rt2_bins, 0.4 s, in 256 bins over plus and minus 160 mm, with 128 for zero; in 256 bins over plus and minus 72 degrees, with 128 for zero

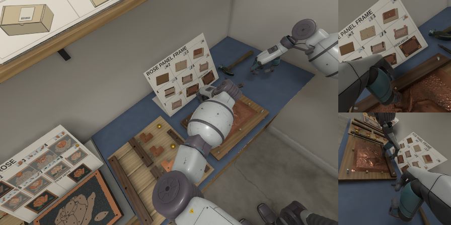R 681 -346 905, 0 0 -100, 53 85 1, 11, tips 24 36 133, 26 81 135, 8 54 93. L 735 -28 845, 3 0 -100, -99 -11 -3, 47, tips 21 -21 153, 30 -89 155, 5 -89 155. Base. Camera 341 328 1607, 52 -16 -84, -52 -84 -16

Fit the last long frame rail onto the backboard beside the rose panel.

0 128 128 128 128 128 128 231 128 128 128 128 128 128 128 128 128 127 129 143 128 128 128 146 128 126 128 128 127 128 128 127 128 128 128 128
